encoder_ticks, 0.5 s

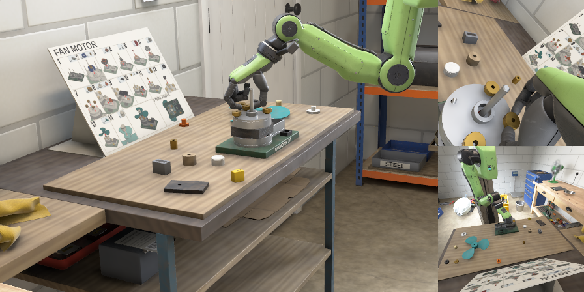R joints 2 -2 119 -84 -3, 476 -141 100, 0 0 -100, 100 5 0, 11, tips 18 29 107, 17 65 108, 6 44 70, -10 42 62. Torso joints 790. Base. Camera 606 1444 491, -4 -96 -29, -100 5 -4
2074,2024,3397,1097,2011,11,18,29,107,17,65,108,6,44,70,-10,42,62,790,0,0,2048

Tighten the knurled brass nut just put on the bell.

2074,2025,3396,1097,2012,6,5,32,107,30,60,108,7,44,69,-10,42,61,790,0,0,2048
